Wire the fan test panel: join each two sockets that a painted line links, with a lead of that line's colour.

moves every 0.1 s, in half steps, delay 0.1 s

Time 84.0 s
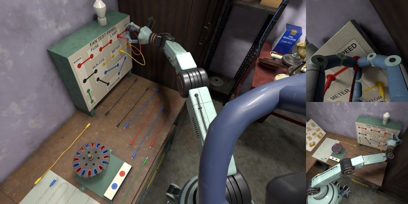C550 R470623484411496545514593534008t500488631i509505631m489507632e543614371

R498500500t500496500
hold
Ri503502500m498501500
R504498497t500495501i506504501m496502500
R517500493496504499500m496502500
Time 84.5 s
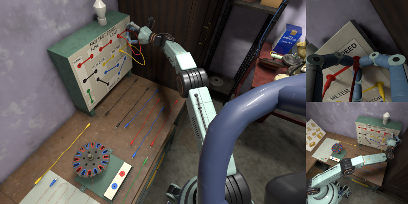C550 R470623484411496545514593534017t500483631i514508631m485509632e543614371

R535500490489506498500
R559502490485510496500t500498501i502501501
R580504493485512496500
R590502483485514496500
R589502473483514497500i501500500
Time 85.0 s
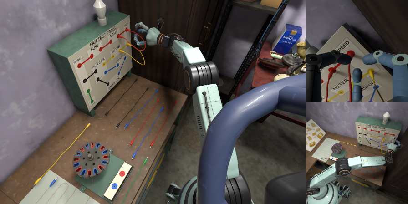C550 R488624481416504554519596521026t500479632i518510632m482511633e549599364

R576500467482518499500
R567500467478522502500
R562498468476530504500
R563498463475538506500
R562498455471542509500
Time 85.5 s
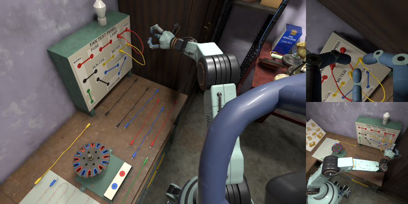C550 R507624473431514571517598497026t500479632i518510632m482511633e552581349

R562500447469546511500
R552506435466550514500
R538518425462552514500
R516548435457548509500
R499582456454544502500
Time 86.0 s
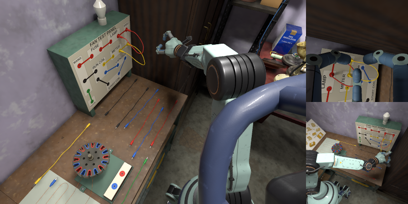C550 R521629456465535587496592461026t500479632i519510632m482511633e549567326

R488602476454538489500
R481610485454532481500
R478614489454532479500
R480614489457534483500
R480614489456542493500
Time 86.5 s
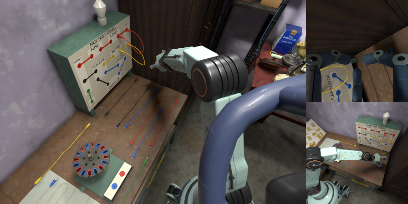C550 R518660451499571570488570429026t500479632i519510632m482511633e540573335

R482610491456548503500
R484618490455550507500
R487618494459544509500
R494610503470530505500
R504596512482516501500
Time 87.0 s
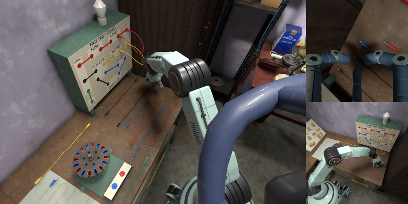C550 R514691449517592536455540420026t500479632i519510632m482511633e531594354

R510576514490508500500
R510558514496504499500
R506534509
R503510504500500500500
hold
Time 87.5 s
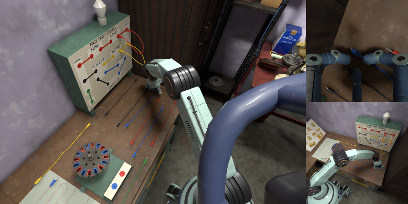C550 R516704452519593531452536420026t500479632i519510632m482511633e530604361

hold
R503514506500498500500
R506528511
R507534515
R506532513
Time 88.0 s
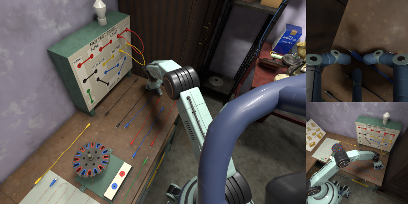C550 R517709454519593531452536420026t500479632i519510632m482511633e530608363

R503528508
R501520504
hold
R502504500500498500500
Rt500505500i496498501m503498501
